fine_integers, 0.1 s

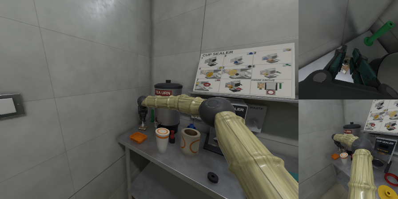R 995 215 117, 59 16 -79, 26 -96 1, 19. Base. Camera 142 15 477, 96 16 -22, 16 -99 0
99521,21478,11652,-28733,-3905,-9837,1938,0,0,0

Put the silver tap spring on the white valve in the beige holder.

99519,21516,11125,-28729,-3906,-9837,1447,27,0,2
